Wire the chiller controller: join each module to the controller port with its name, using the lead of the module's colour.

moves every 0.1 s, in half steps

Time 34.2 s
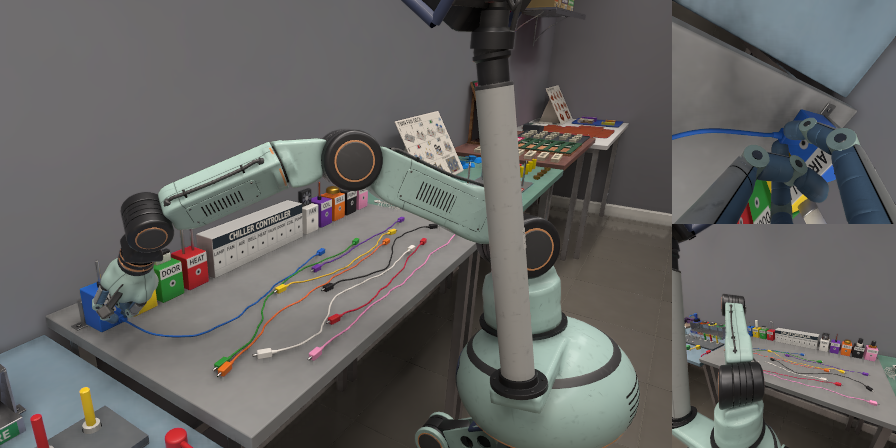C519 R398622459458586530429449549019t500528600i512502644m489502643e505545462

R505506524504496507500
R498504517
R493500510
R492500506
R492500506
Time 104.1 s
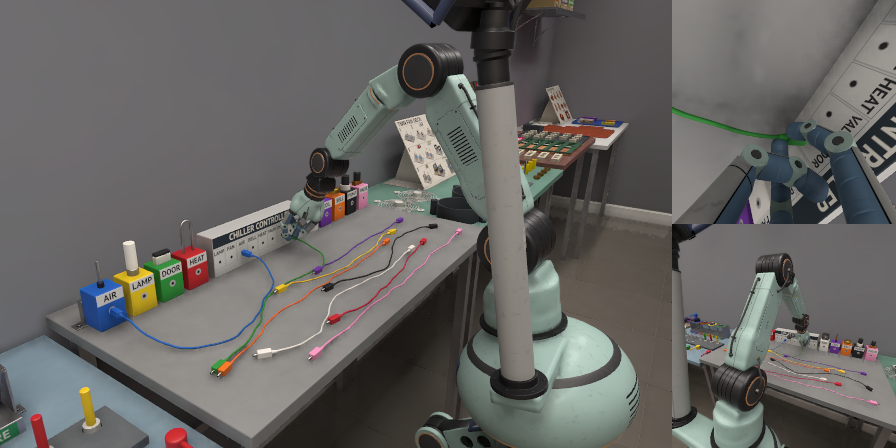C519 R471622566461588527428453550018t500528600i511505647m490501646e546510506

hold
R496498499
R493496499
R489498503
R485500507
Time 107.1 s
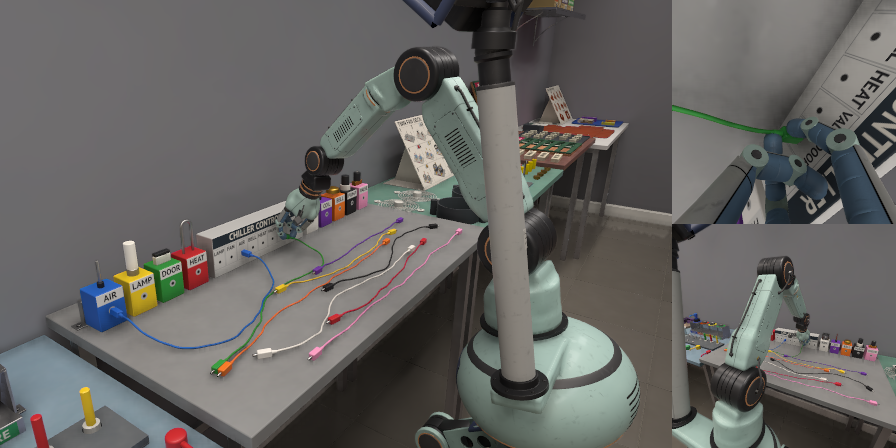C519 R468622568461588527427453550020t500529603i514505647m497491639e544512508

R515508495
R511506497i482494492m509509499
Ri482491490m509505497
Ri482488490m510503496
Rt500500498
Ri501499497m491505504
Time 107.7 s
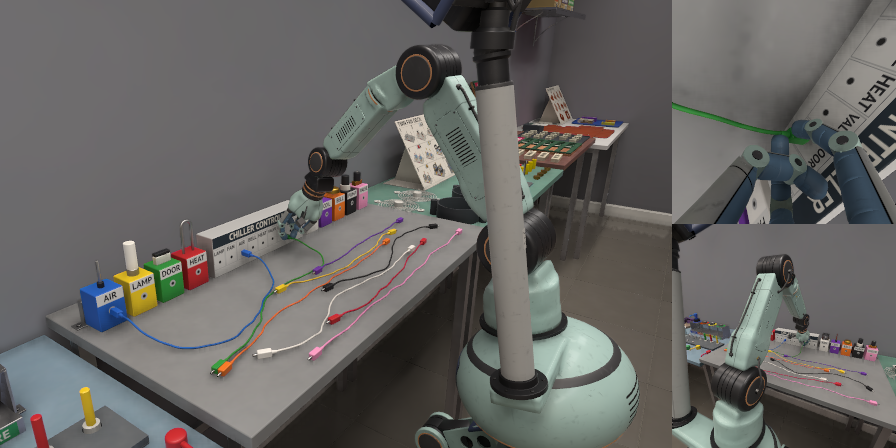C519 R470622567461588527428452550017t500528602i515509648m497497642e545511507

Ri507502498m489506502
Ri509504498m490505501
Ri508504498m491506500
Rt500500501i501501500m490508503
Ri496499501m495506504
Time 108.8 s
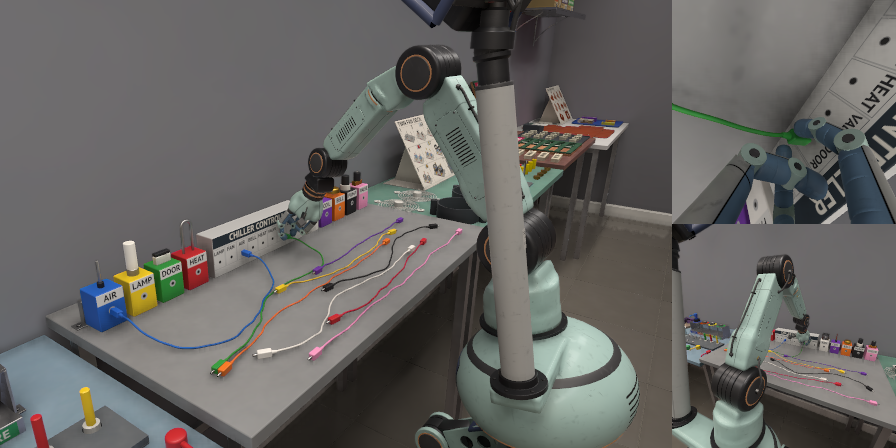C519 R470623567461588527428453550029t500529602i517510647m483509646e545511507

Ri496497498
R501498501i495497498
R506484497500498500500
R508466488500494500500
R507452463499484499500i497500499
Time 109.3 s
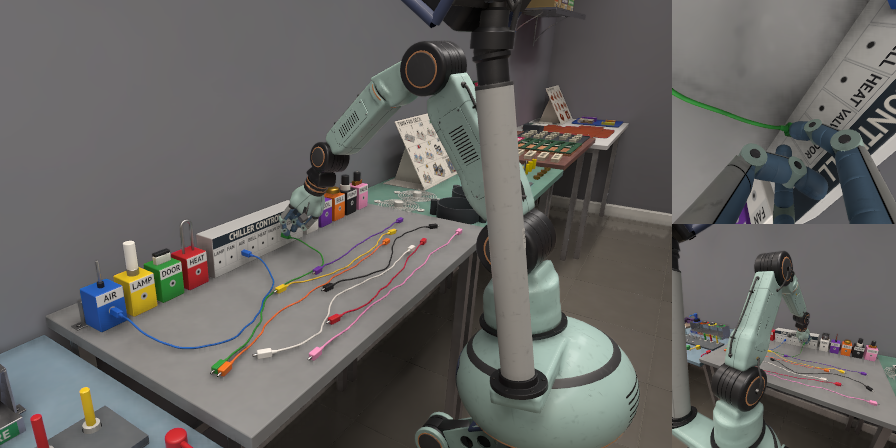C519 R471618565460588525426453548026t500529602i513507645m483509646e547509506

R502452433499472499500i501502500
R495470415499464499500i503502501
R489486407499462499500i504502501
R486498404499460499500
R485502403499460499500
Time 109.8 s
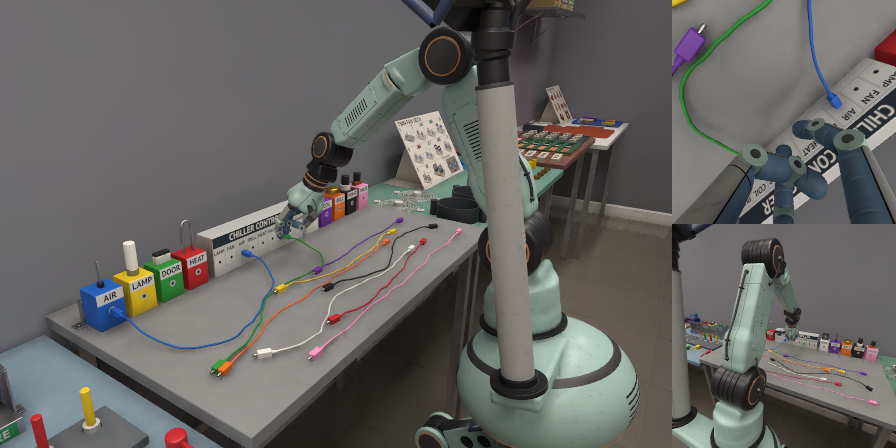C519 R469612541455589510414454521028t500529602i516510646m483509646e554503497

R485502403500462500500
R485502403500462500500
R483500404499460499500
R483502404499460499500
R483502404499462499500
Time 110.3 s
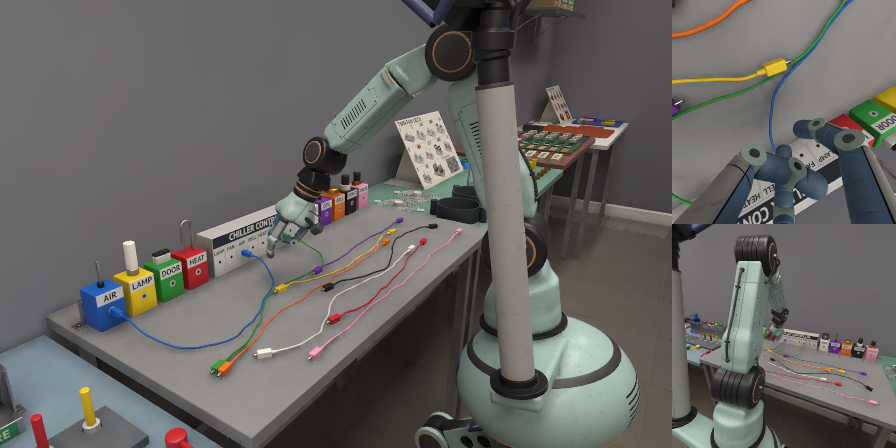C519 R465613515455589494412455488029t500529602i516510646m483509646e555502492

R483502404499462499500
R480500404499462499500
R480500404500460497500
R480502404501460499500
R482502403500462500500
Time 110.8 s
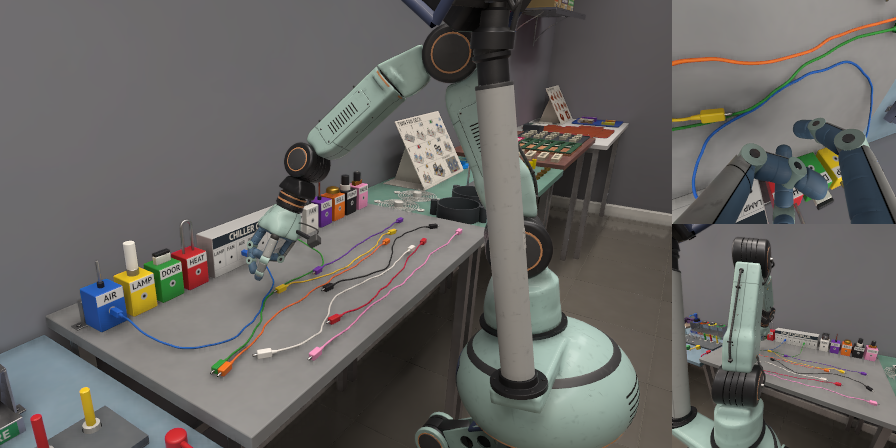C519 R460613491461590481419457460029t500529602i516510646m483509646e552503489

R482500403499462499500
R482502403499462499500
R479502403499462499500
R480502404500462500500
R480502402500460500500
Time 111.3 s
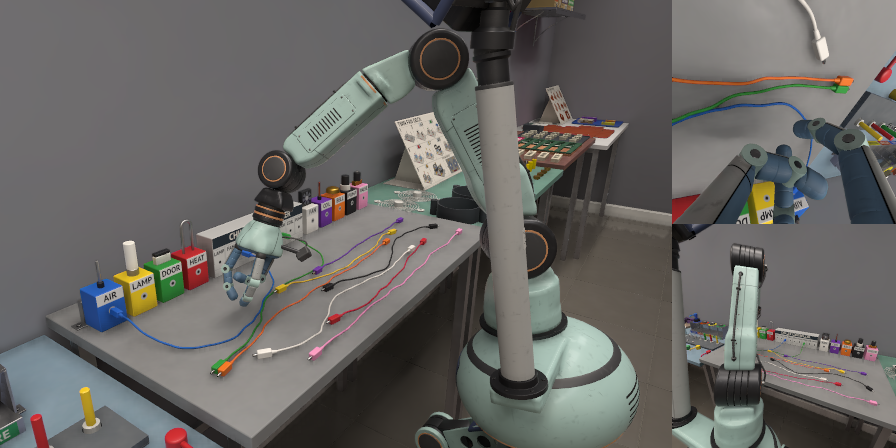C519 R455614464471591469438458434029t500529602i516510646m483509646e544506485

R480504402500460500500
R480508402500462500500
R482512409500464500500
R485514428499472499500
R490512452497484500500
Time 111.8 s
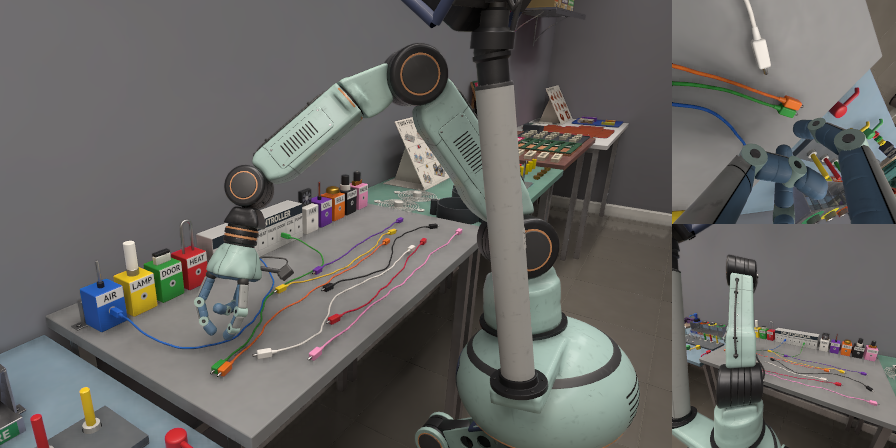C519 R451617438484591462464459416029t500528602i516510646m483509646e533512478

R496506475499492501500
hold
hold
hold
hold
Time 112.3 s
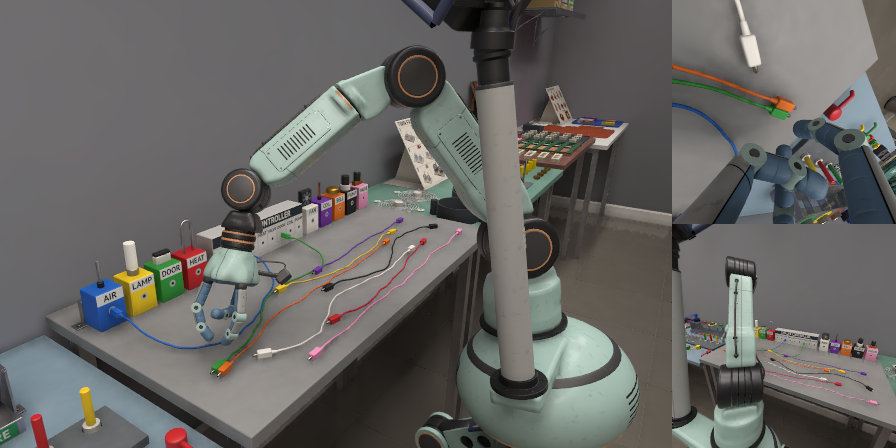C519 R450617436484591461466458416029t500529602i516510646m483509646e532513477

R491508489500504500500
R484516479500506500500
R478528474499506499500
R477536472499508499500
R482540478499506501500
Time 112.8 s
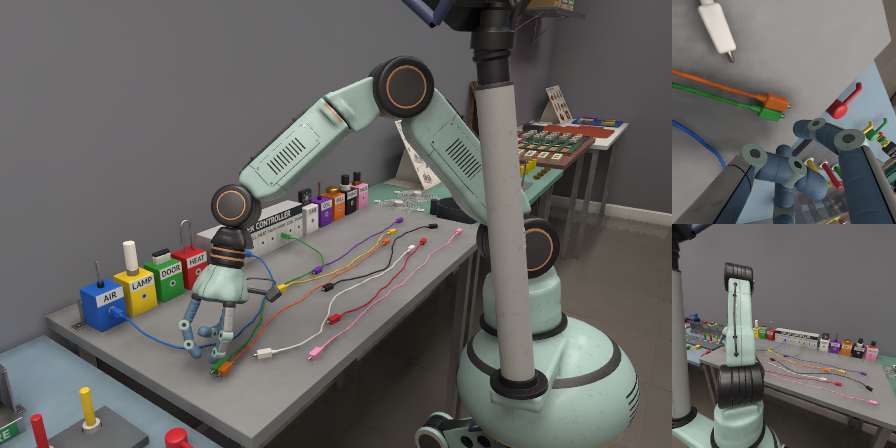C519 R446624430483591462461458418029t500529602i516510646m483509646e526517474

R491540489
R497530497
R500518500
R504508507
R507502513
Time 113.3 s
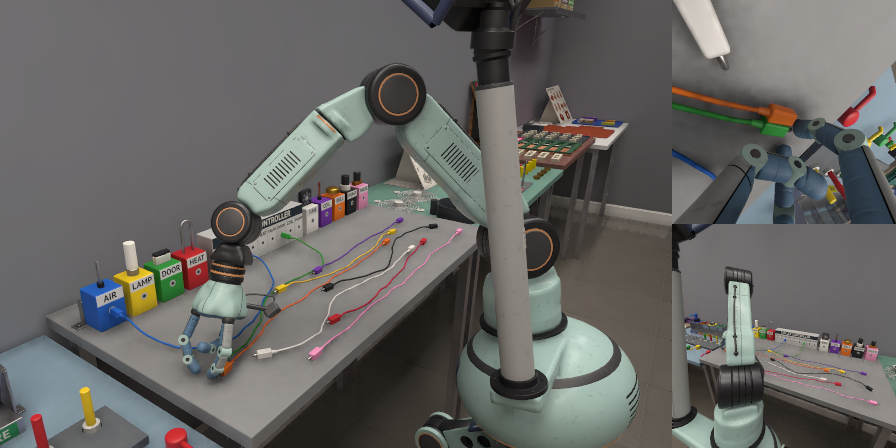C519 R446630431482590461461457418029t500529602i517510646m483509646e523520473

R509500508
R513500501
R520500494
R522500491
R507500501
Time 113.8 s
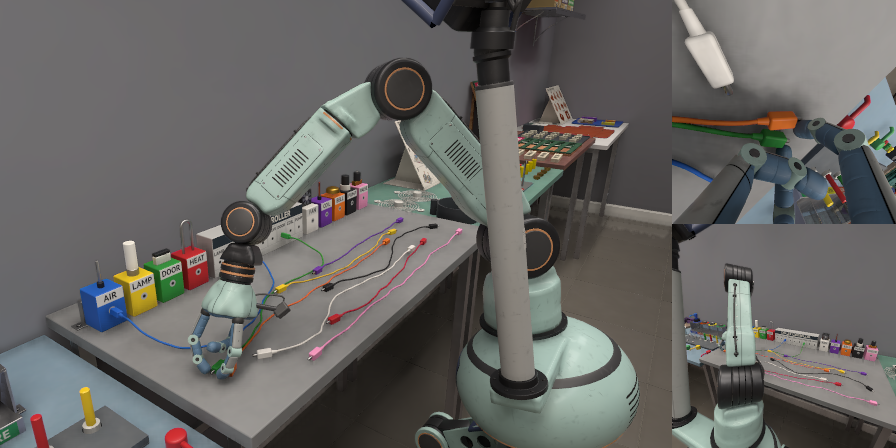C519 R450629430482590461461457418029t500529602i517510646m483509646e525517473

R492500514
R494500521
R506500522
R513500524
R513500521
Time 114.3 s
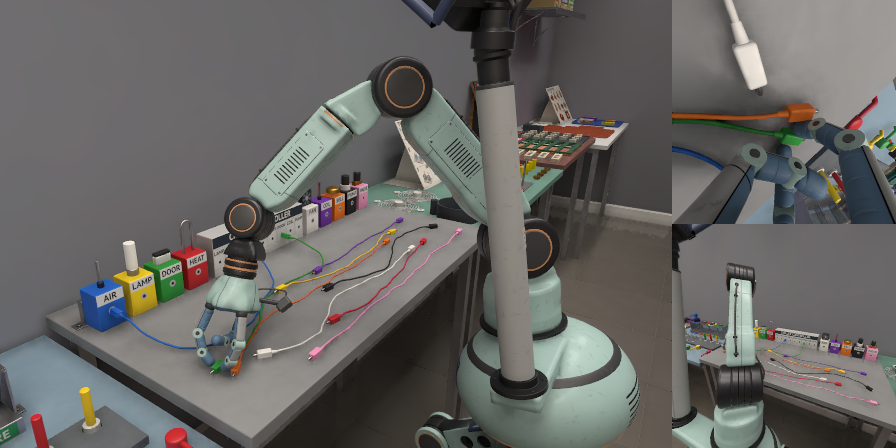C519 R450630435482590461461457418029t500529602i517510646m483509646e526517476

R507500513
hold
hold
hold
Ri498499500m502499500
Ri485491493m515491493
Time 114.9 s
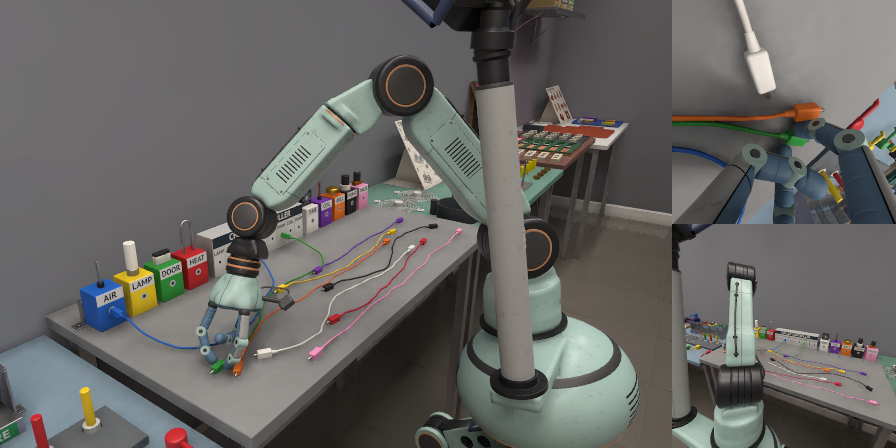C519 R451630437482590461461457418028t500529602i516510646m484509646e527516476

Ri483490490m517490490
Ri483490489m517491489
Ri482493489m518494489
Ri482496490m518497490
hold
hold
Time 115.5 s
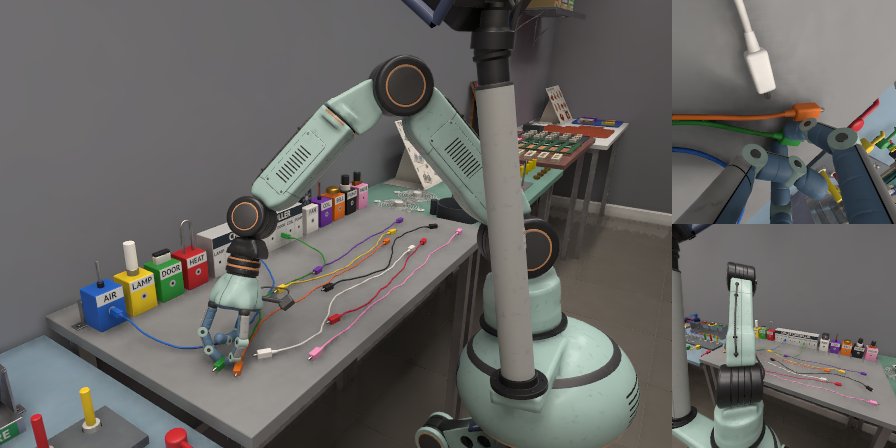C519 R451629437482590461461457418019t500528602i512502643m488501643e527516476

hold
Rt500500499
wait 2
R499484504500506500500
R496468507500512500500
R496458510500522500500
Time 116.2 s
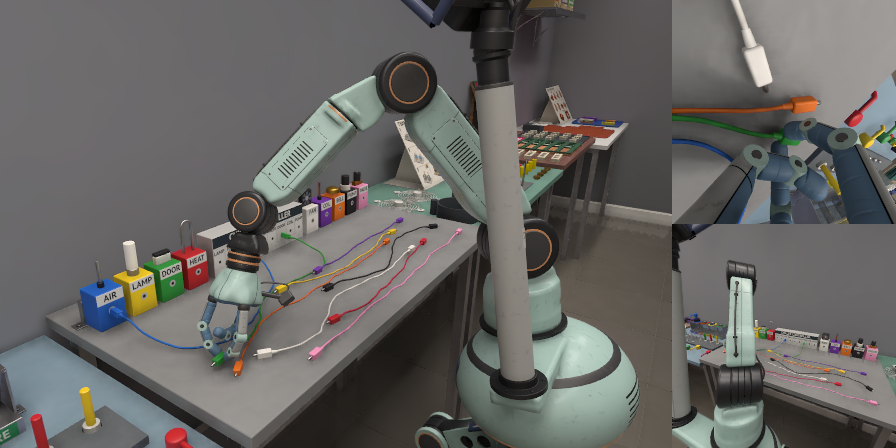C519 R451626438480590462458457420019t500529601i512502643m488501643e529515477

R493456516500532500500
R489462523499536501500
R484468529499538501500
R481476534500538500500
R480482536500538500500
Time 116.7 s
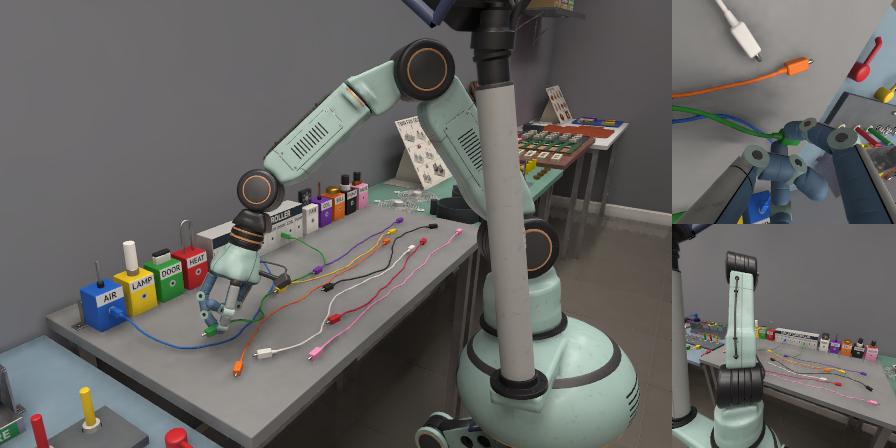C519 R447617444468590470434457438019t500528602i512502643m488501643e536510478

R478488537499540501500
R477490539499540501500
R477494539499538501500
R477496539500538503500
R477496539501540501500
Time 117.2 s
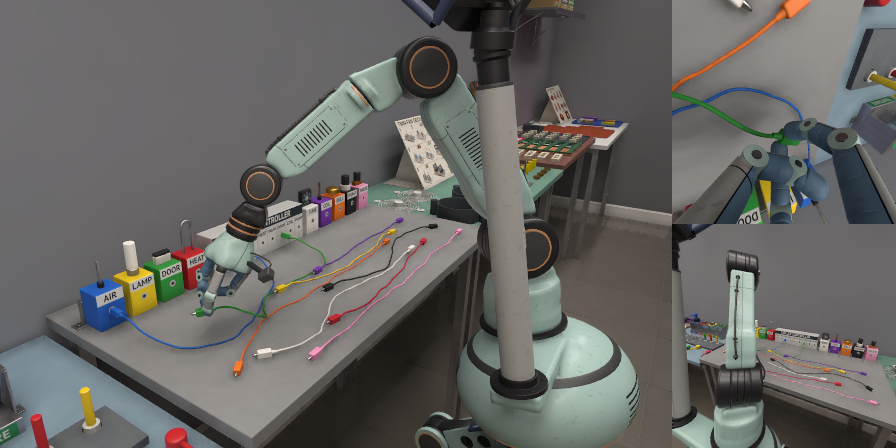C519 R440614455458589483417455466019t500529601i512502643m488501643e537509479

R477496539500538500500
R477496539499538501500
R474496539500540503500
R474494539501540501500
R474494539501540501500
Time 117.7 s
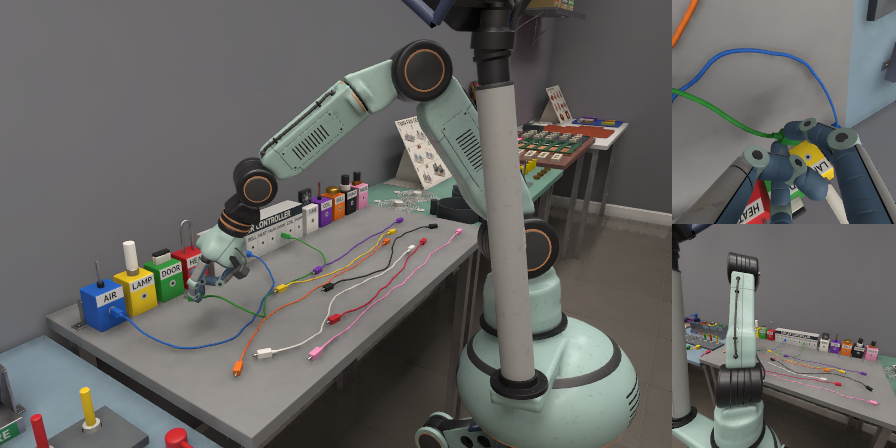C519 R434613466454589499411454498019t500528602i512502643m488501643e535510479

R474496539501540501500
R473498538500540503500
R471502536500538503500
R471506536500538500500
R470508535501540501500
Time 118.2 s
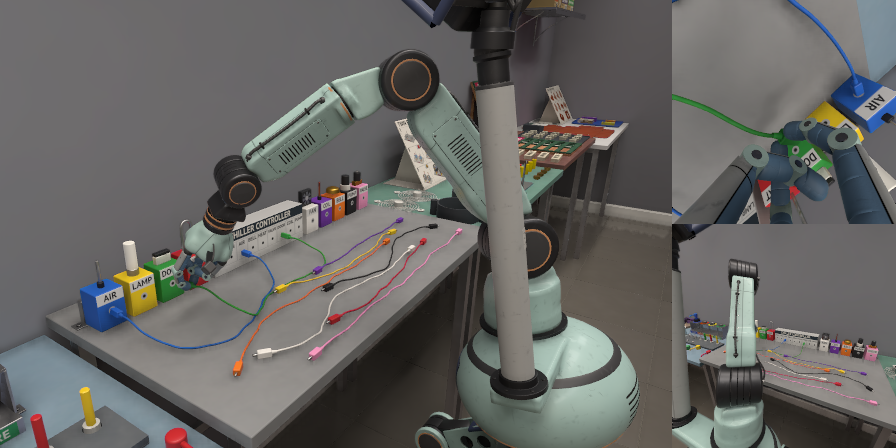C519 R426613477456588515417453529019t500529601i512502643m488501643e529515479

R468516533501538501500
R467528529501532501500
R468534525501522501500
R476530519501512501500
R488520510
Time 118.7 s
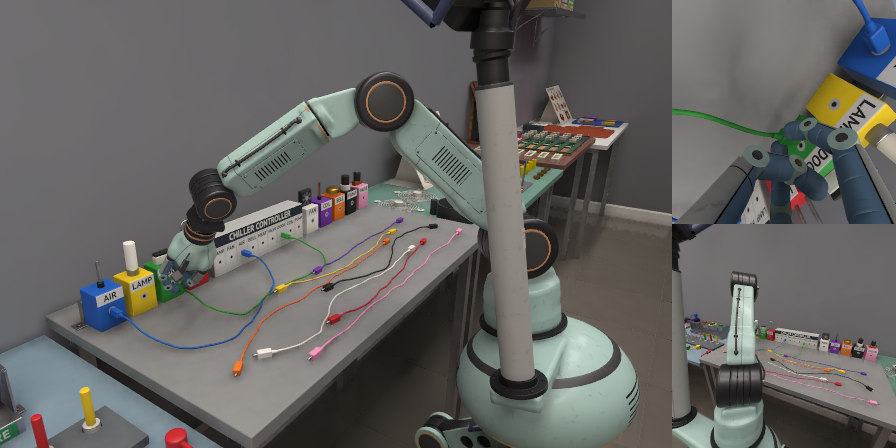C519 R419619484460588526426452548019t500528602i512502643m488501643e519523478

R494508503
hold
hold
hold
R503502511500500503500
